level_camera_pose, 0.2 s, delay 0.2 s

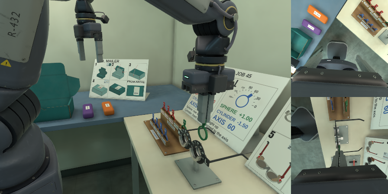R 145 182 384, 0 100 0, 96 0 27, 2. L -210 56 651, 0 100 0, 75 0 -66, 110. Base. Camera 383, 0 31 95, 100 1 0
R536545346500600500596500527002 L447514413500600500575500434110 B500500500

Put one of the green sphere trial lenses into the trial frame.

R536550346500600500596500527000
